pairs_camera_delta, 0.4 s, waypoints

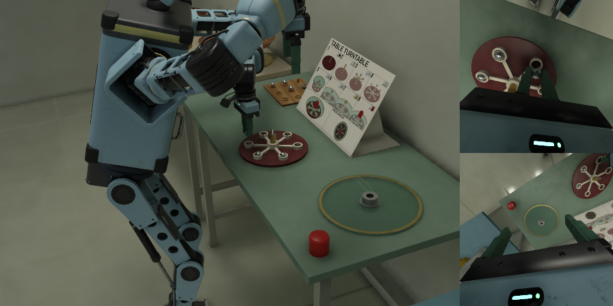R 154 -233 1399, 7 86 50, -8 -50 86, 110. L 61 -76 1920, 7 87 50, -38 -44 82, 20. Base. Camera 976, -7 -86 -50

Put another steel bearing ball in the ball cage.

R: position x=+1 y=+0 z=+0 rotation rx=+0.2 ry=-0.1 rz=+0.1 | L: position x=+2 y=+30 z=+15 rotation rx=+0.0 ry=+0.4 rz=-0.7 grip=+20 | base forward=+0 left=+0 turn_left=+0.0
